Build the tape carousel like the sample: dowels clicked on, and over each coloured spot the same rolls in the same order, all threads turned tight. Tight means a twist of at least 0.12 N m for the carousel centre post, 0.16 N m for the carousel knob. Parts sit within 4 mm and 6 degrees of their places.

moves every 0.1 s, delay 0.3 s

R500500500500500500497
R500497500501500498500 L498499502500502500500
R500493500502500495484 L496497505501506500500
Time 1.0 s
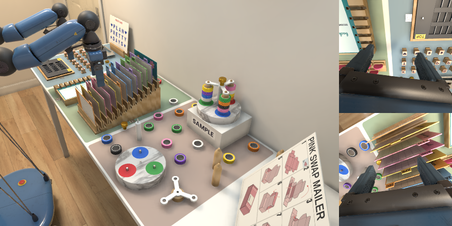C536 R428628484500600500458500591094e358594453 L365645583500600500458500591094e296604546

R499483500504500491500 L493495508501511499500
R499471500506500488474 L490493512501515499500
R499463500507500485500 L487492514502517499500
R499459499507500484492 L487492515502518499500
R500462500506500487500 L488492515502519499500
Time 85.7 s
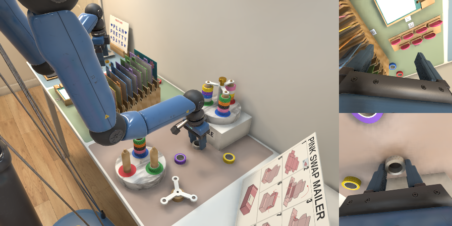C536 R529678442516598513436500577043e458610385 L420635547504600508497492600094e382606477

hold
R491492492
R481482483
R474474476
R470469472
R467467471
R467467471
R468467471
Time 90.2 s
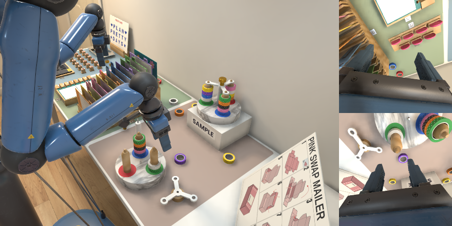C536 R496642405522597511459499591054e419606357 L420635547504600508497492600094e382606477

R519491502502518497500
R519491501503518497500
R518491501503518497500
R518490501503518497500
R518490501504517497503
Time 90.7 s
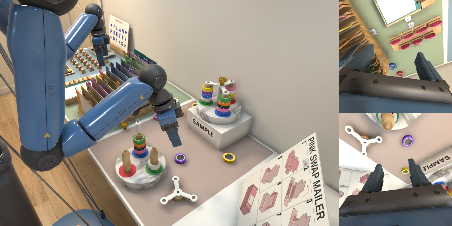C536 R507637406530595506492496600057e426609362 L420635547504600508497492600094e382606477

R517490500504517497500
R517489501504517497500
R517489501504518497500
R517489500504518497500
R516488500505517497500
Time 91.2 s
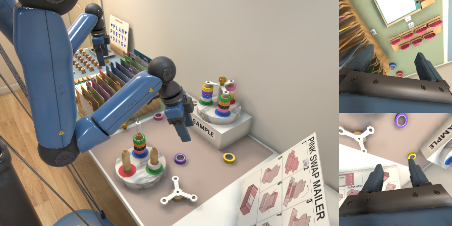C536 R517632407536593502526488596059e434611367 L420635547504600508497492600094e382606477

R516488500505517496500
R516488499505517496500
R515487499505517496500
R515487500506517496500
R515487500506517496503
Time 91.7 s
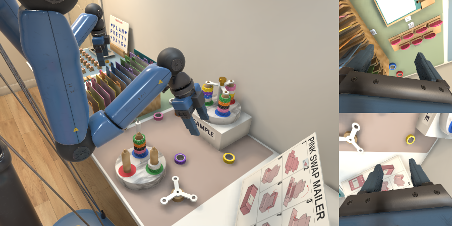C536 R526625407542591497555477580060e442612372 L420635547504600508497492600094e382606477

R515487499506517496500
R514487498506517496500
R513486498506516496500
R513485499506516496500
R513486498506517496500
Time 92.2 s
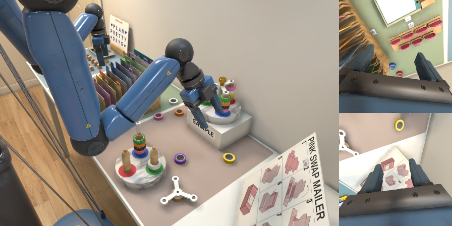C536 R534618406547588493575464555060e450612377 L420635547504600508497492600094e382606477

R513486498506517496500
R512486498506516495500
R512485499507516495500
R512485498508516495500
R512485498508516495503
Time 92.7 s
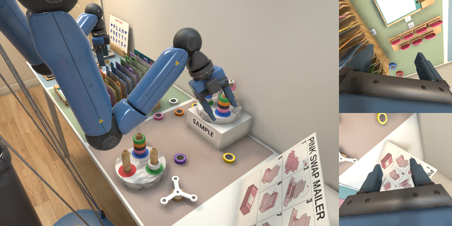C536 R541610405551585487585453524063e458610382 L420635547504600508497492600094e382606477

R511485497507516495500
R511485497507516495500
R511485498507516495500
R511486498507515495500
R509487498506513495500
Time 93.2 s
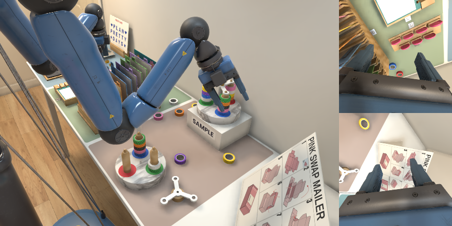C536 R548602404554582483582444490066e465609386 L420635547504600508497492600094e382606477

R507490498505511496500
R504494499503506498500
hold
hold
hold
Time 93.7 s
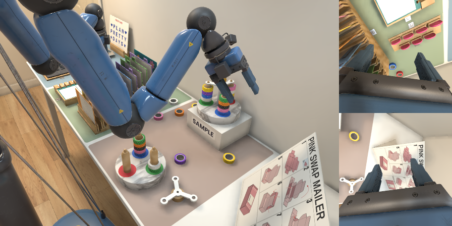C536 R552596403556580479573440467066e471607389 L420635547504600508497492600094e382606477

B500501500
B502506501
B505514503
B508522504
B510528505
B512534507
B514540508
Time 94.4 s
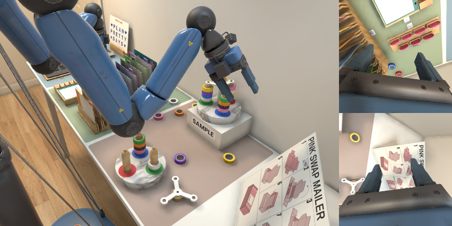C536 R551597407556580480574441467066e468607394 L418634550504600508497492600094e379606482

B516546509
B517551509
B519555510
B520558511
B521561512
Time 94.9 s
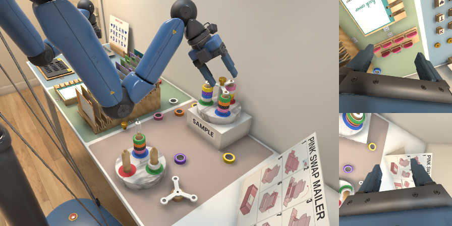C536 R539596433557580481574441470066e457607418 L402635571504600508494492599094e364606503

B522564513
B522566513
B522566513
B523566513
B523565512
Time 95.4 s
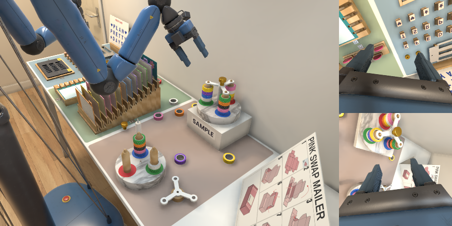C536 R521596471557580484576440473066e438607454 L377635604503600508489492599094e342606534

B522564512
B521561512
B520558512
B519554510
B517550509
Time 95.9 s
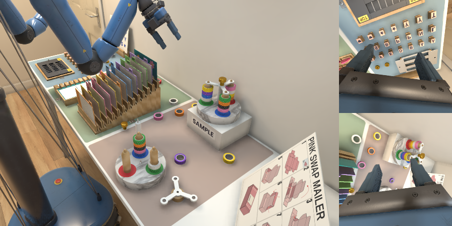C536 R498596511558580487577440477066e418607489 L349635637503600508484492598094e318606565

B515545509
B513540508
B512534507
B510527505
B507520504
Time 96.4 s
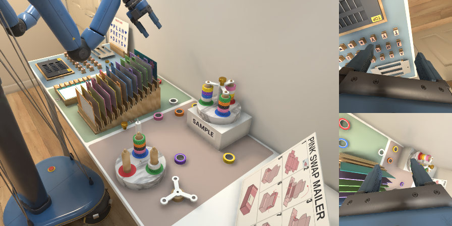C536 R480596542559580489578440480066e401607515 L325635661503600508481492598094e298606587

B505513503
B502506501
R502500497
hold
hold
